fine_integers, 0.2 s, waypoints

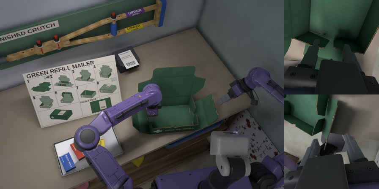R 469 -265 958, 0 49 -87, 40 -80 -45, 60. L 488 90 883, 6 -7 -100, -100 3 -6, 55. Base. Camera -110 333 2110, 50 -15 -85, -19 -98 7
46902,-26550,95828,-25791,-5359,-1414,6020,48792,8993,88268,21735,-22529,1474,5514,0,0,0

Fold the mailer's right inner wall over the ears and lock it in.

47216,-28844,93247,-25127,-2603,-984,5320,48826,8987,87408,21698,-22487,1400,5573,1,0,7
